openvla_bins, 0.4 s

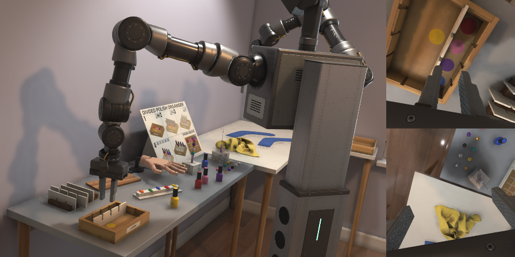R 294 -177 1953, -11 97 22, -99 -8 -12, 110. L -275 219 1309, -11 97 23, -97 -15 21, 24. Base. Camera 628, 10 -97 -23

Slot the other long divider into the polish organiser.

128 128 128 128 128 128 255 108 114 141 134 73 115 57 128 128 128
